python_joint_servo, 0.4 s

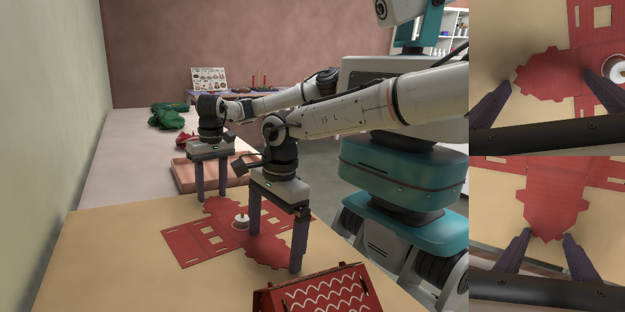R joints 57 51 -54 104 -108 103 -47, 452 -276 12, 0 0 -100, 100 4 0, 58. L joints 103 11 -113 92 103 -68 78, 438 7 13, 0 -2 -100, 4 -100 2, 128. Torso joints 338. Base. Camera 757 412 394, -46 -83 -33, -88 48 1
right.servo_j([0.988, 0.881, -0.940, 1.819, -1.885, 1.803, -0.824])
right.gripper.move(0.058)
left.servo_j([1.795, 0.189, -1.975, 1.605, 1.797, -1.192, 1.365])
left.gripper.move(0.128)
torso.move(0.338)
base.move(0.000, 0.000, 0.000)

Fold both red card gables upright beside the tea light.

right.servo_j([0.987, 0.874, -0.944, 1.820, -1.890, 1.802, -0.816])
right.gripper.move(0.055)
left.servo_j([1.790, 0.180, -1.968, 1.596, 1.799, -1.189, 1.366])
